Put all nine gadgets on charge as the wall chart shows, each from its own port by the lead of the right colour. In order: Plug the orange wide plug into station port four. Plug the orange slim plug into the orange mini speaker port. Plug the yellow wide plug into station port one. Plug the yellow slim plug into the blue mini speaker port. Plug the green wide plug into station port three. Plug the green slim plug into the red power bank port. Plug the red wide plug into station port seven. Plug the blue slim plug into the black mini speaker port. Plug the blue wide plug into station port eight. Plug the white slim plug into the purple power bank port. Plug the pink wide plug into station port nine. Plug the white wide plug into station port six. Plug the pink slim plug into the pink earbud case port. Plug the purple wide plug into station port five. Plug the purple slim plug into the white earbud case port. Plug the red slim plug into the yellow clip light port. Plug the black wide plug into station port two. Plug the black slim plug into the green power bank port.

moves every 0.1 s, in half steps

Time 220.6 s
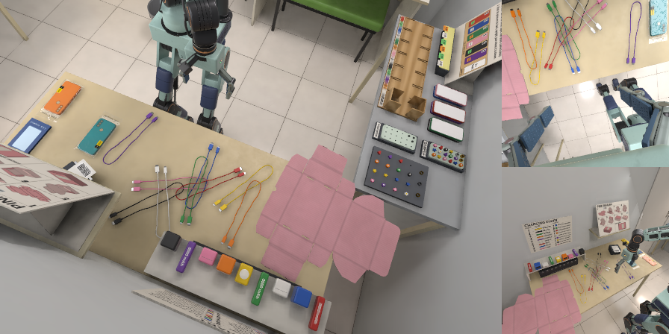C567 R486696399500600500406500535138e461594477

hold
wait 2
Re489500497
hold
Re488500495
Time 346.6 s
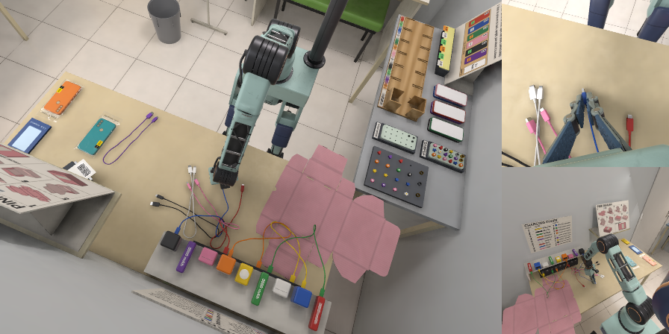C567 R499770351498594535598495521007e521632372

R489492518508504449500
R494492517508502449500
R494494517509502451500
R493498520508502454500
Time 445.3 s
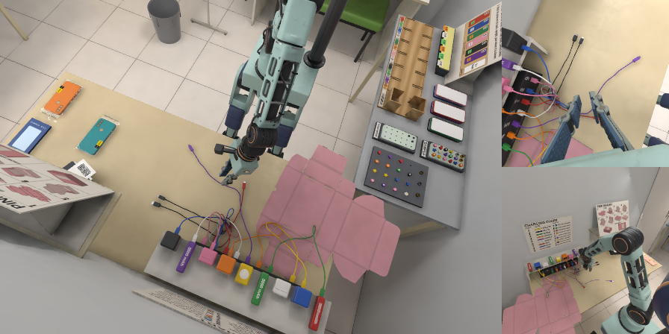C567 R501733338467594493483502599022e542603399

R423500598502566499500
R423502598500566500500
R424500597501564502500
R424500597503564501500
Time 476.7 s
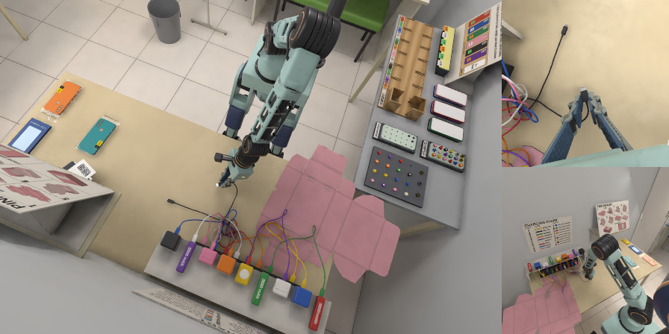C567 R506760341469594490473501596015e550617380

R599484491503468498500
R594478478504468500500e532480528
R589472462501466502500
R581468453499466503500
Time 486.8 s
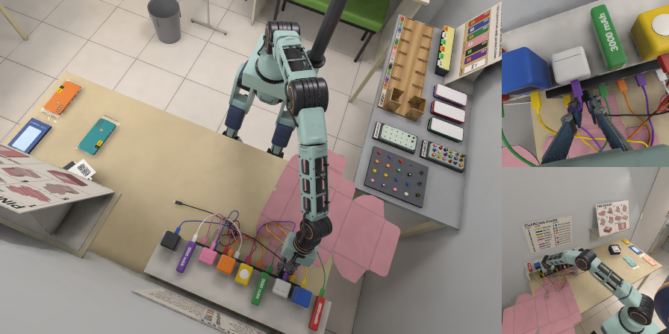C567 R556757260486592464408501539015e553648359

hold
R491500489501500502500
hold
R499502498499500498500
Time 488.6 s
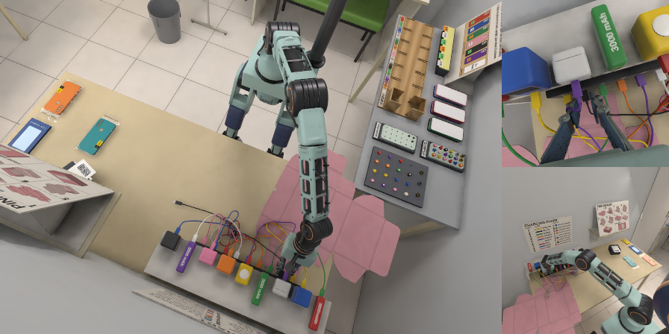C567 R556757260486593465408501539022e553648360

R506476518
R500476521
R491472524500500500500
R477446536
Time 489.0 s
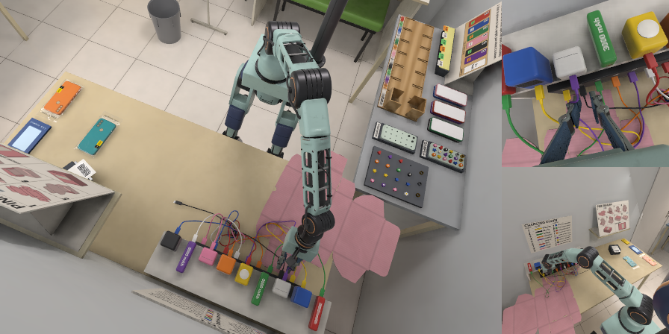C567 R556752264486592464408501539022e552641363

R466420550500502500500
R458412559502508499500
R445428562503516498500
R419456560503530498500
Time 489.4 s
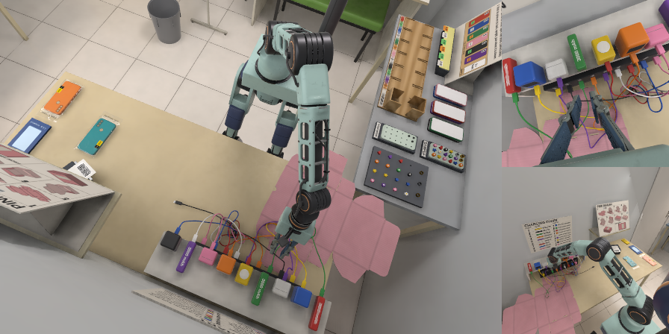C567 R547735276485592465410502544022e548623374

R401484560506540499500
R393498559506546499500
R389500560505548497500
R392500560503548498500
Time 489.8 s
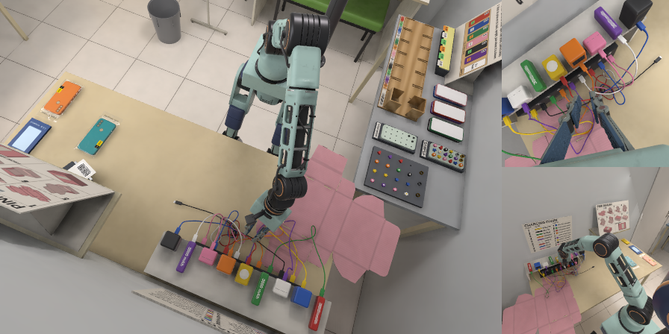C567 R524732289477594474429502571022e544618379

R391500559503548498500
R395500558503546498500e467496507
R391500559503546498500
R391500559502548496500
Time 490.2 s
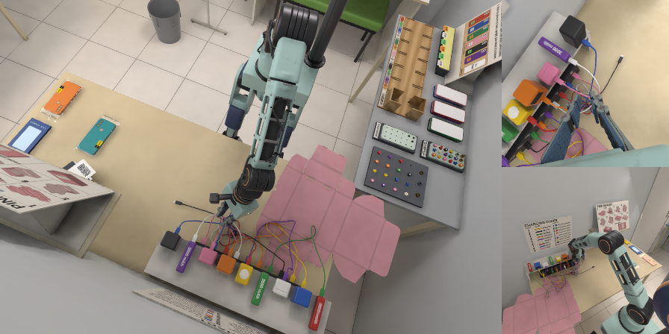C567 R500732301471595486458501591022e537616381

R395500558502548496500
R393500559502548496500
R391504559502548496500
R394514557501546497500
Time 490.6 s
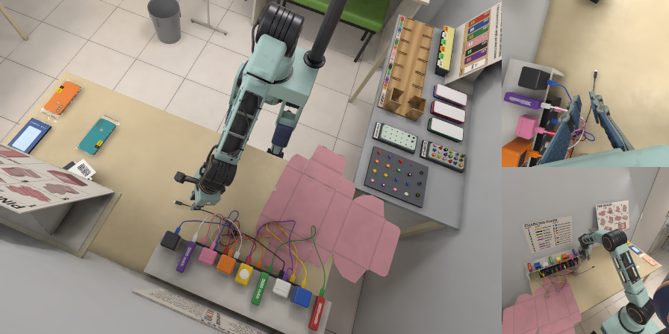C567 R477733313472596498493500600022e529618381

R405534552501546497500
R431570537501542497500
R459598521499536498500
R483606510500524500500
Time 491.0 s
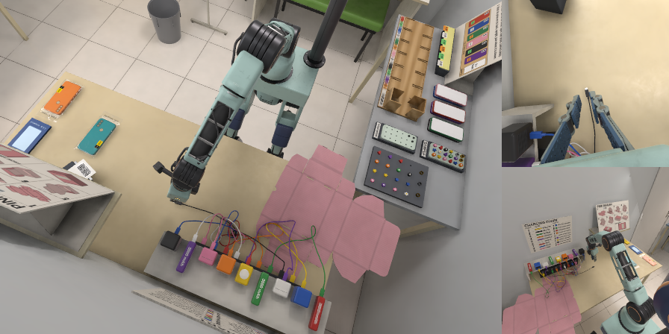C567 R461747322475597507525499597022e520628375

R495592503498514501500
R502568499
R502542499
R502522499
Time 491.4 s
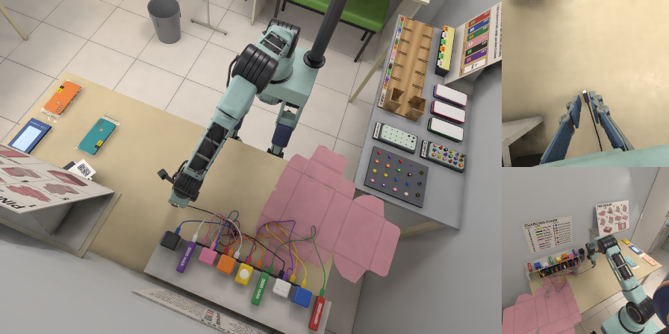C567 R460762322475597508531500595022e518638370

R500510500
R500504500
hold
hold
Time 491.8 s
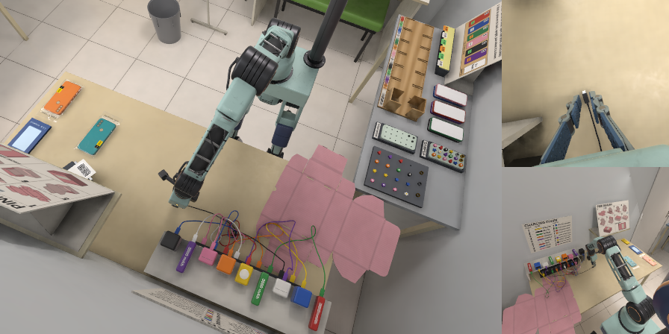C567 R460764322475597508531500595022e518638369

hold
R502502499
R503506498500498500500
R503508498
R503510498
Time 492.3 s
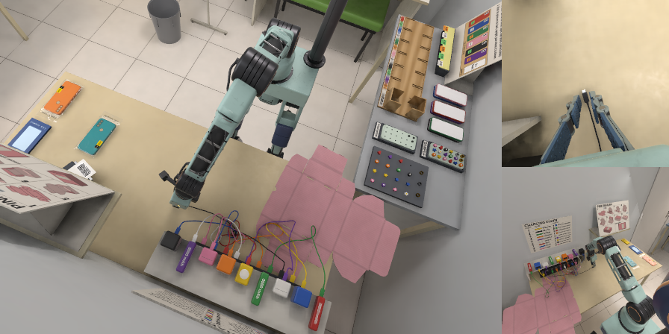C567 R461765322475597508530500595022e518639369

R503510498
R505508497502498499500
R505508497
R503508498500498500500
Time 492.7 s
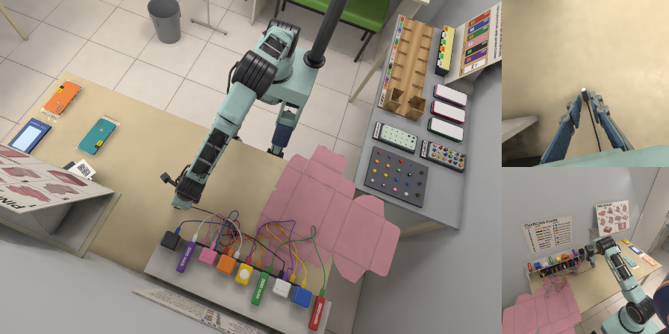C567 R462767321476597508529499596022e518640368

R502510499
R502510499
R500512500
R500512500
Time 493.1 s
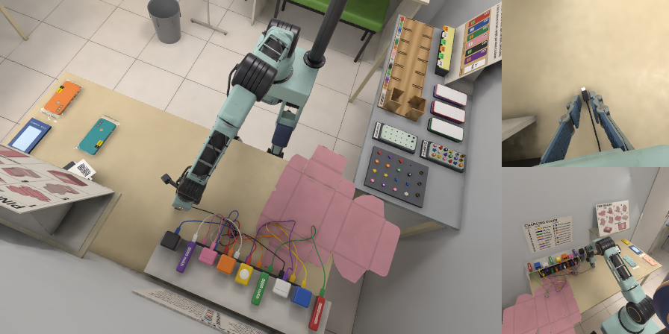C567 R462769321475597508529500596022e518642367

R500510500
R500510500
R500510500
R500500500
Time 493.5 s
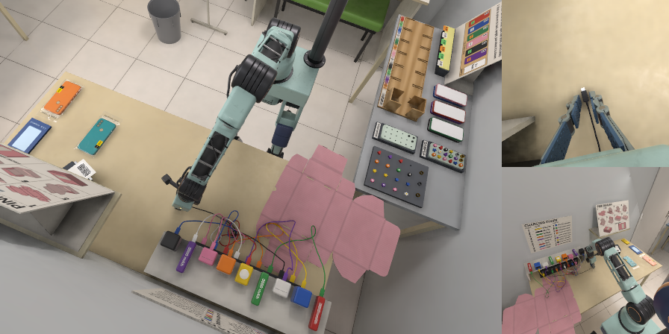C567 R462770321475597508529500596022e518643367

hold
hold
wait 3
R500500500500500500478
hold
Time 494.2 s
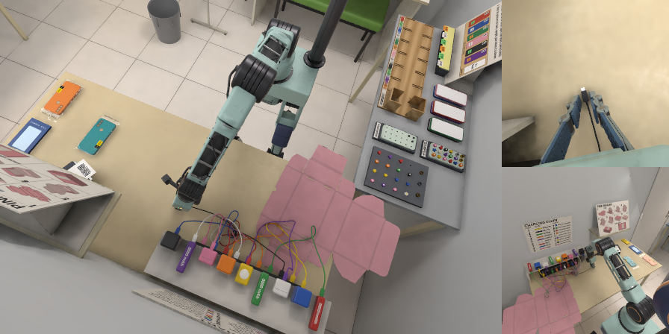C567 R462770321475597508529500596022e518643367

hold
hold
hold
hold
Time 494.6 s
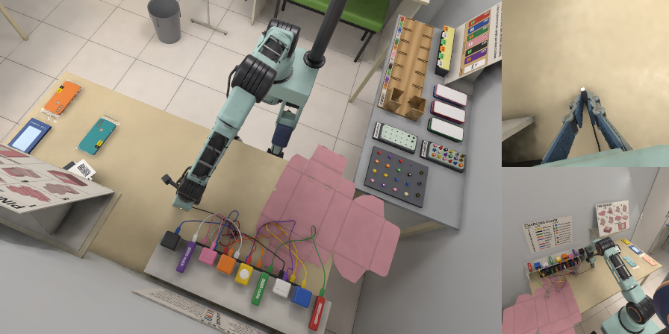C567 R462770321475597508529500596011e518643367

hold
hold
R510478506
R524458514500496500500
R548458530500488500500
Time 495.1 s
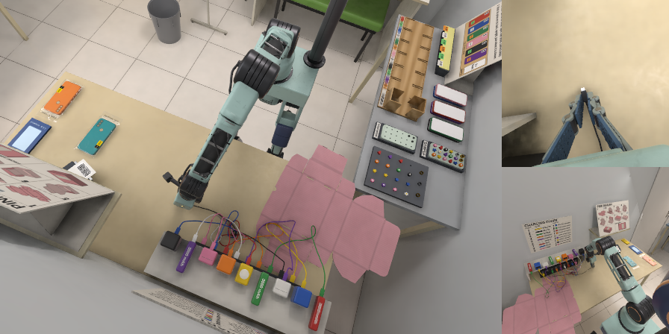C567 R464766322475597507528500596011e520638369

R567474544500480500500
R581486548502474499500
R588492544502470499500
R590494536502468499500
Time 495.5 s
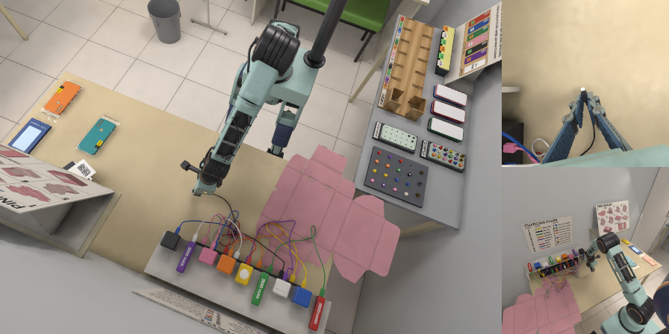C567 R481762332474597502509501600011e530625375

R594494527502466499500
R597494516502464499500
R598494506502464499500
R597492500502464499500
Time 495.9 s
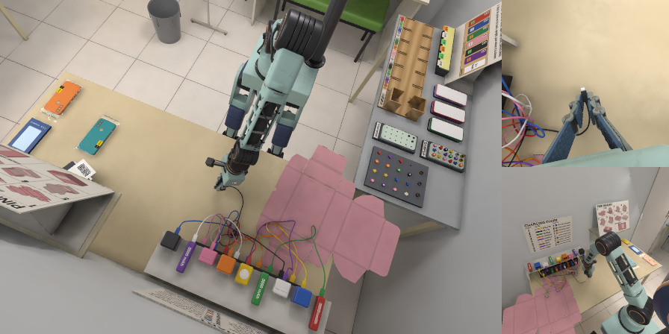C567 R502760337474597495482500598011e542617380

R595490493502464499500
R594482483500462500500
R590476471500462500500
R584468461502462499500
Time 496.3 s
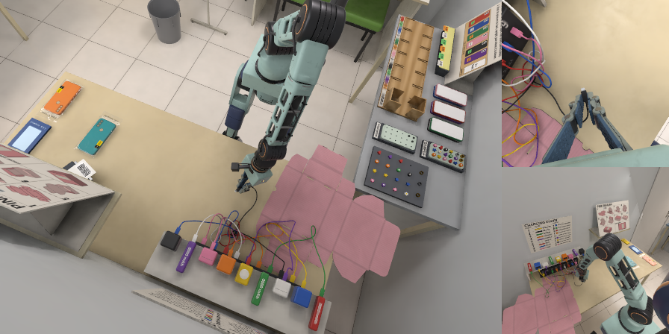C567 R522756334476596488455500589011e552613384

R573462451501462497500e498484520
R566460443499464498500e487488514
R559460434499464498500e486492508
R552462426499464498500
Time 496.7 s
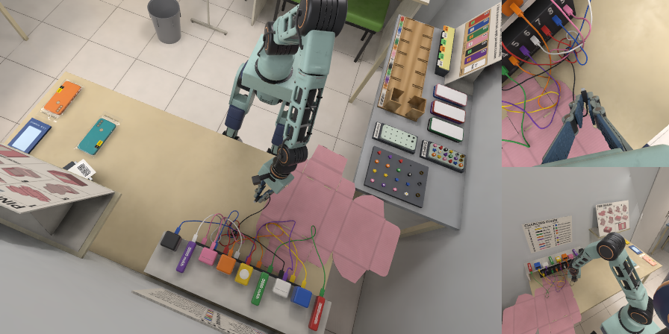C567 R537748322481597482432500573011e552611388

R544466419498466497500
R532472412498468497500
R522478406498470497500
R515482406498472497500
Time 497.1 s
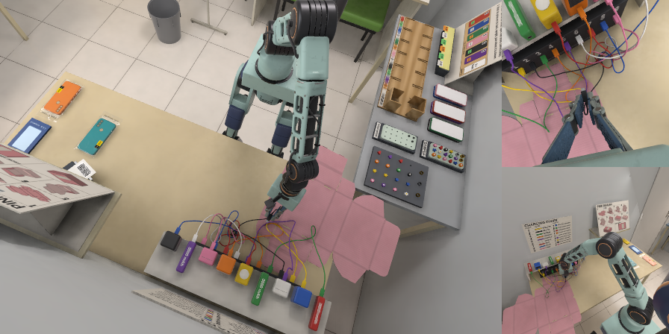C567 R545741303488597478416502555011e547614383

R508484403496474498500
R500490403495480496500
R494494402495484496500
R484500405496490498500
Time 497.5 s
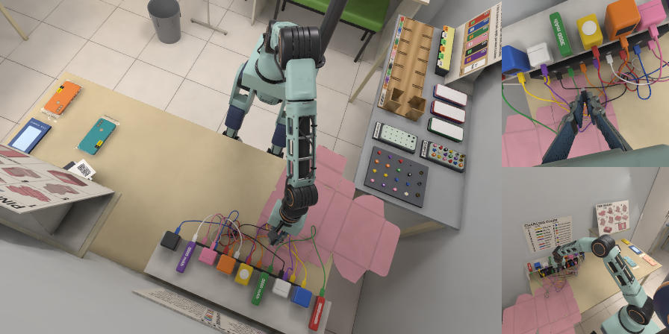C567 R546739282494597475409505540011e541625373

R478504418496496498500
R482504441
R488504468
R494502482497500499500
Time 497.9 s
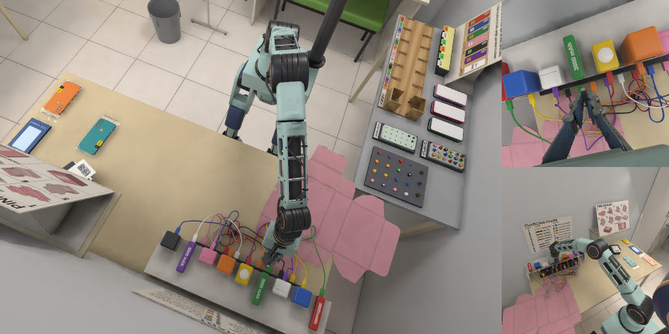C567 R543739269496596474408507538011e538635366

R495502487
R494502490
hold
R500500496
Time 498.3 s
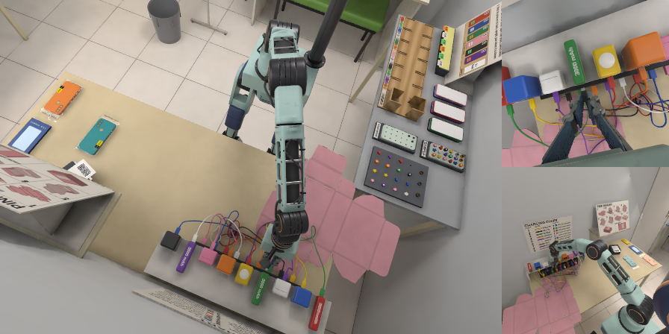C567 R542740266496596473408507538011e538637365

hold
hold
hold
hold
R499500498501500502500
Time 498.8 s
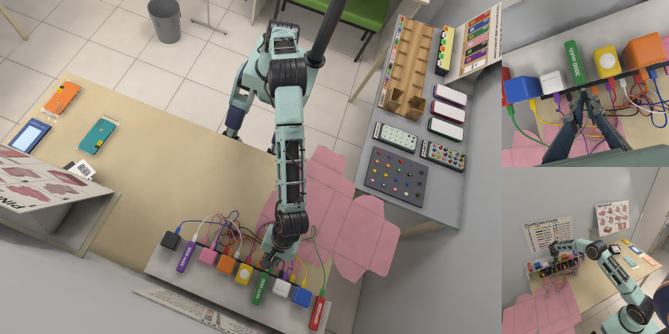C567 R542740266496596473408507538011e538637365

R501500497502500503500
R501500497503500505500
R501500497503500505500
R500500496503498505500
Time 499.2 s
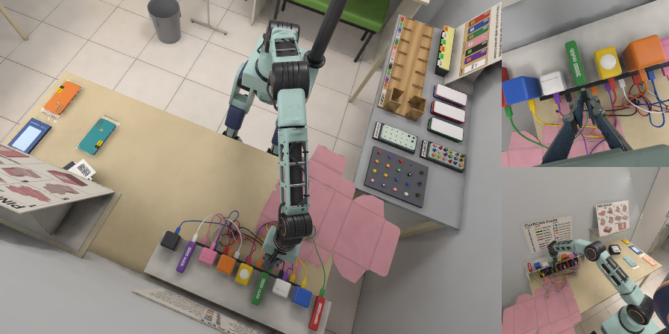C567 R542740265493597475408504538011e540639364

R500500496502498508500
R500500496501500506500
R499500494
R495500491
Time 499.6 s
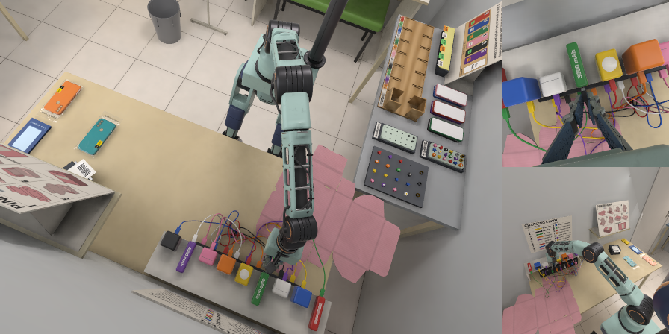C567 R542740264490597476407500538011e542641363

R497500490
R496500489
R495502487
R494502485
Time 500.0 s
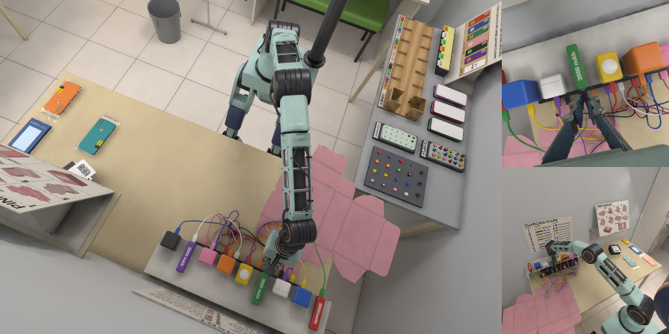C567 R541740263490597477408499538011e541643362

R494502482
R494502482
R493502481
R499502498500500500500
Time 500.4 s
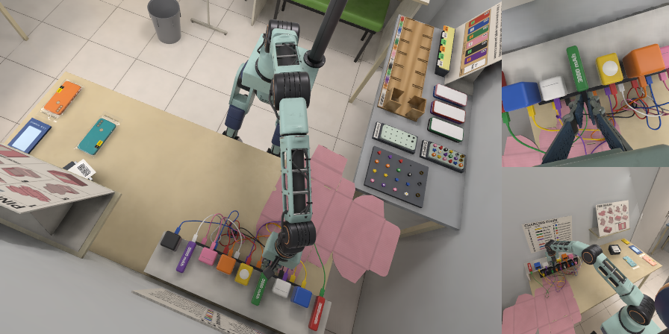C567 R541740262490597478408499538011e541646361

R501502497497500499500
hold
R501502497498500501500
hold
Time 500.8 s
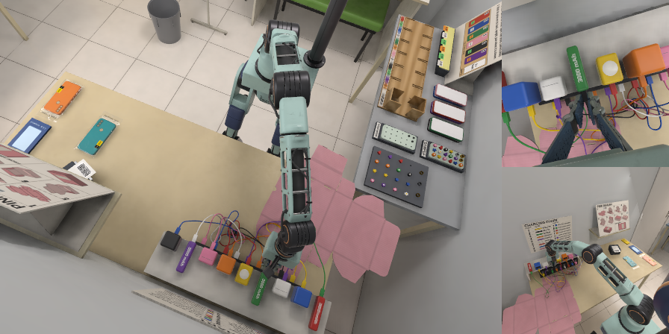C567 R541740262490597477408499538011e541644361

hold
R500500500
hold
hold
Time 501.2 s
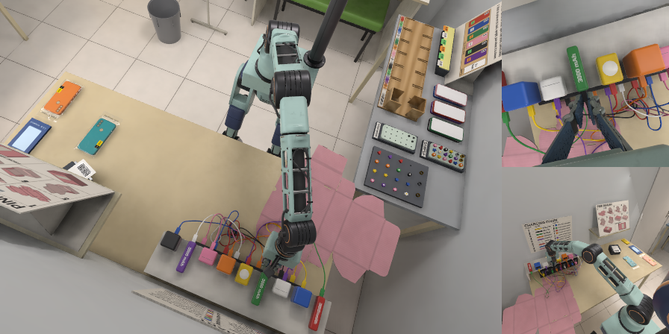C567 R541740262490597477407499538011e542644361

hold
hold
R500500500500500500514
R500500500500500500510
hold
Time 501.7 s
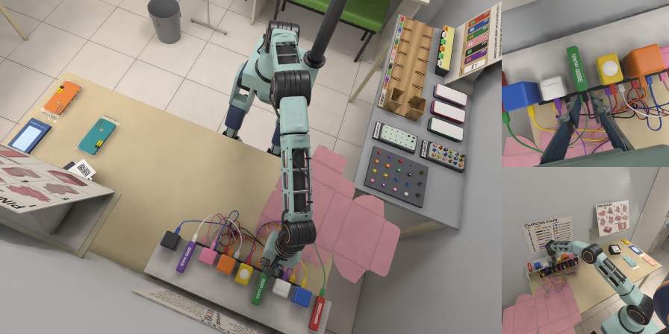C567 R541740262490597477407499538021e541644361

hold
R502490508
R507468524497500499500
R505454541490500503540
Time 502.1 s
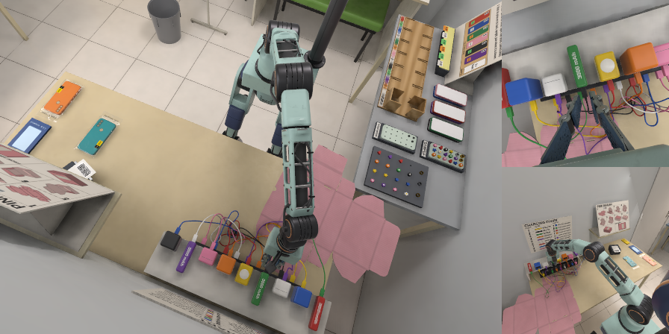C567 R541735266490596475407500538021e541639364

R497454555479500508540
R492460562470500513540
R489464564470500513540
R489472562474500511540
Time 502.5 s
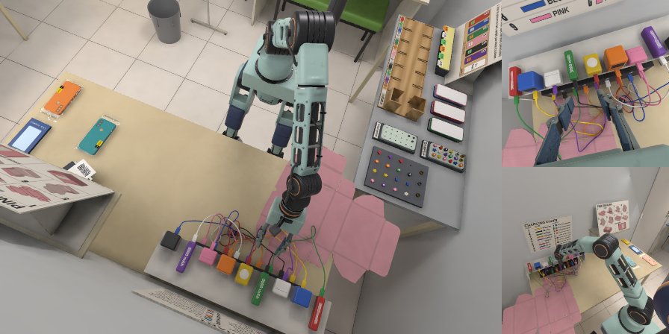C567 R539727279482587455407501538062e547617380

R486478559475502512540
R487480558476502511540e577462557
R492482551485500506540
R491486540495500503540
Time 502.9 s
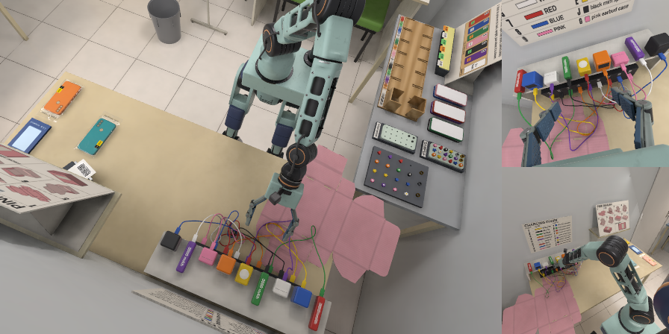C567 R537723291478579442407501538119e561608393

R493492525
R498498513
hold
R498500501
